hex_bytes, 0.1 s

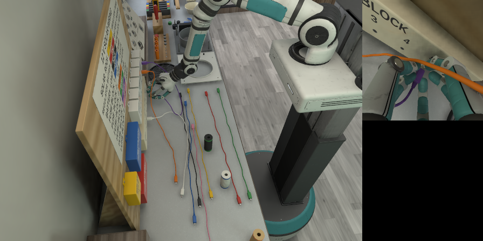R -200 947 1000, -79 61 -7, 10 24 96, 22, tips 0 -19 147, 18 -6 146, 11 15 147, -11 16 147, -18 -7 147. Base. Camera 1059, -4 76 65, 100 5 0

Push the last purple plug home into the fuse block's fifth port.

8147FA813800800800E1C80080080080080080080080080080080080080380D7FE800800800
